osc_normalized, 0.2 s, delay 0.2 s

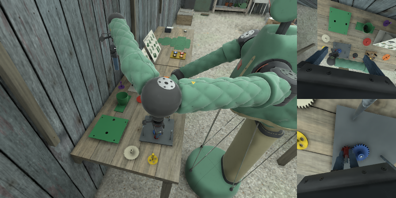R 576 234 40, 0 0 -100, 47 -88 0, 16. L 823 144 512, 0 0 -100, 0 -100 0, 110. Base. Camera 484 890 944, 17 -73 -66, -97 -24 2

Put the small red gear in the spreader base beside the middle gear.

[0.002, 0.001, 0.000, -0.012, -0.006, -0.001, 0.46, -0.028, 0.050, -0.091, 0.000, 0.000, 0.000, -0.27, 0.000, 0.000, 0.000]
